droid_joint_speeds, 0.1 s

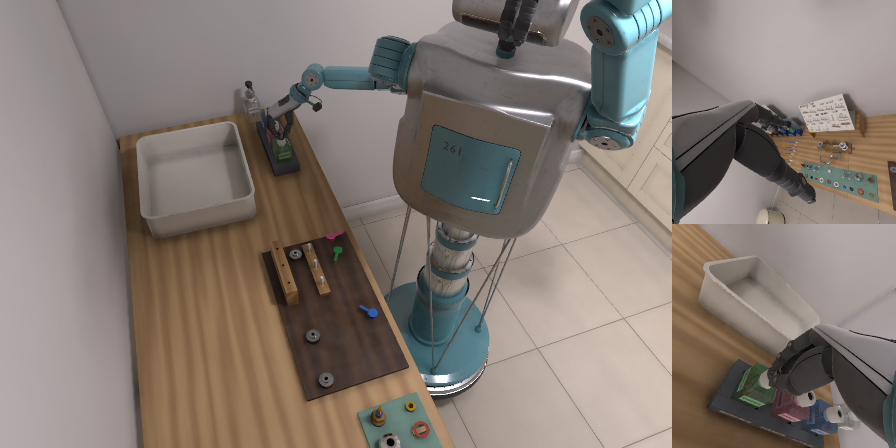R joints -51 2 75 102 67 -49 -23, -38 -632 133, 5 -5 -100, 61 -79 7, 6, tips 16 34 125, 24 55 125, 7 55 126. L joints 152 -8 -59 20 66 -111 27, 415 60 867, 19 0 -98, -98 0 -19, 96, tips 15 12 123, 21 -106 124, 4 -106 125. Torso joints 436. Base. Camera 1007 134 1133, -59 -31 -75, -47 88 0

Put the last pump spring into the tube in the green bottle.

[0.00, 0.00, 0.00, 0.00, 0.00, 0.00, 0.00, 0.89, 0.000, -0.014, -0.009, 0.000, 0.000, 0.000, 0.000, 0.016, 0.000, 0.00, 0.00, 0.00, 0.00, 0.00, 0.00, 0.00, 0.00, 0.000, 0.000, 0.000, 0.000, 0.000, 0.000, 0.000, 0.000, 0.000, 0.000, 0.000, 0.000, 0.00]
